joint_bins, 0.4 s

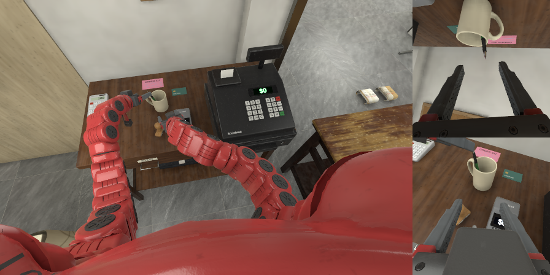R joints -47 3 29 27 22 -23 48, 655 62 173, 78 22 -58, 28 -96 1, 62. L joints 3 11 8 20 40 -21 -15, 786 165 180, 76 -31 -57, 23 95 -21, 58. Torso joints 883. Camera 150 -11 833, 49 -9 -87, -18 -98 0

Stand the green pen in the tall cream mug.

128 128 128 128 128 128 128 199 131 125 135 136 136 121 146 184 128
